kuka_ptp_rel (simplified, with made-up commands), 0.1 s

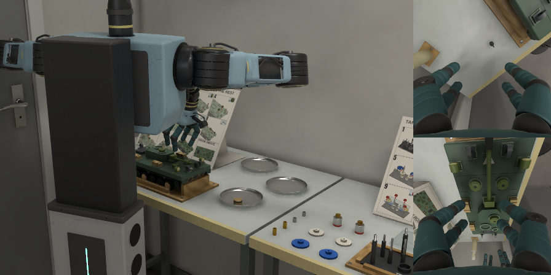R joints 83 38 -102 129 -113 65 118, 348 -22 927, 13 28 -95, -92 39 -1, 51, tips 19 -33 131, 19 33 131, -19 34 131, -19 -33 131. L joints 81 70 -96 113 -100 78 -111, 422 300 910, 0 1 -100, -91 -42 0, 69, tips 19 43 131, 19 -43 131, -19 -43 131, -19 43 131. Torso joints 737. Base. Camera -1106 -678 1449, 89 34 -30, 36 -93 0

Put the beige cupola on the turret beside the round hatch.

R: PTP_REL {A1 0.28, A2 4.08, A3 -1.02, A4 0.91, A5 3.60, A6 -0.62, A7 -13.00}
R: GRIP(51.5)
L: GRIP(70.0)
